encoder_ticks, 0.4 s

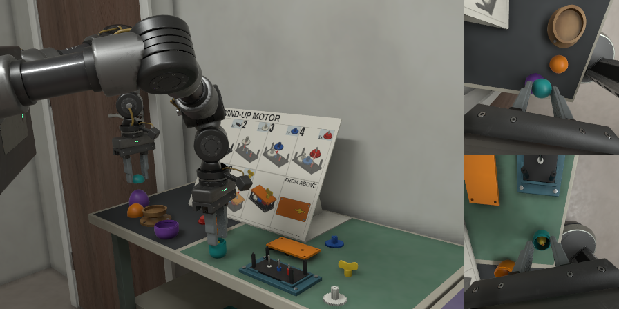R joints 101 9 -122 91 -59 10 30, 536 -104 849, 0 0 -100, -62 -79 0, 33. L joints 108 44 -120 139 -69 -4 -59, 370 285 894, 0 0 -100, -86 -50 0, 38. Torso joints 704. Camera 404 -1105 1271, 17 96 -23, 98 -18 -6
3196,2149,657,3086,1372,2164,2391,33,3277,2545,684,3627,1266,2000,1378,38,704

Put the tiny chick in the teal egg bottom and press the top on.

3213,2153,666,3095,1362,2176,2395,30,3277,2546,684,3627,1266,2000,1378,32,704
